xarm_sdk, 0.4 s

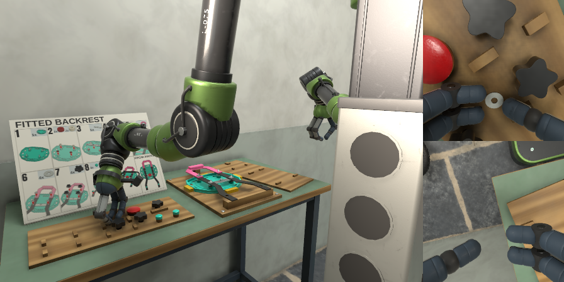R 308 -425 159, 0 -1 -100, 15 99 0, 23, tips 0 -20 129, 12 20 131, -12 20 131. L 405 350 8, -4 4 -100, -77 63 6, 15, tips 0 17 129, 12 -15 130, -12 -16 130. Base. Camera -286 511 355, 81 -56 -19, -57 -82 0
right.set_servo_cartesian([307.6, -425.0, 159.4, -179.7, 0.1, 171.5])
right.set_gripper_position(158)
right.move_thumb(0.0, -20.4, 129.1)
right.move_index(11.5, 20.1, 130.9)
right.move_middle(-11.5, 20.1, 130.8)
left.set_servo_cartesian([405.4, 349.9, 7.8, 176.7, 0.2, -129.5])
left.set_gripper_position(102)
left.move_thumb(0.0, 16.8, 129.3)
left.move_index(11.5, -15.4, 130.2)
left.move_middle(-11.5, -15.6, 130.3)
base.move(0.0, 0.0, 0.0)

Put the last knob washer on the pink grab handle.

right.set_servo_cartesian([306.7, -425.3, 159.5, -179.7, 0.2, 171.5])
right.set_gripper_position(156)
right.move_thumb(0.0, -20.3, 129.0)
right.move_index(11.5, 19.4, 130.9)
right.move_middle(-11.5, 19.4, 130.8)
left.set_servo_cartesian([404.0, 349.3, 6.6, 176.4, 0.0, -129.2])
left.set_gripper_position(41)
left.move_thumb(0.0, 12.3, 129.3)
left.move_index(11.5, -11.3, 130.1)
left.move_middle(-11.5, -11.5, 130.2)
base.move(0.0, 0.1, 0.0)
